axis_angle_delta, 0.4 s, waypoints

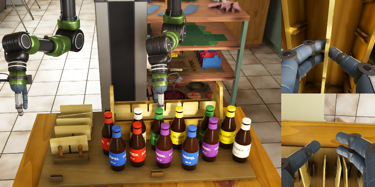R 470 -370 915, 1 -8 -100, -99 -14 0, 25, tips 0 -21 146, 12 20 147, -12 20 147. L 412 139 872, -9 4 -100, 100 2 -9, 0, tips 0 7 145, 12 -9 146, -12 -10 146. Base. Camera 1543 1 1599, -86 5 -51, 6 100 0

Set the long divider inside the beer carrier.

right position: 0.0 0.0 0.0; gripper: 2.4; thumb: 0.0 0.0 0.0; index: 0.0 0.0 0.0; middle: 0.0 0.0 0.0
left position: 0.0 0.0 -3.6; rotation: 0.49 -0.87 0.10 0.2; thumb: 0.0 -1.7 -0.9; index: 0.0 1.8 -1.0; middle: 0.0 1.7 -0.8
base: 0.0 0.0 0.0
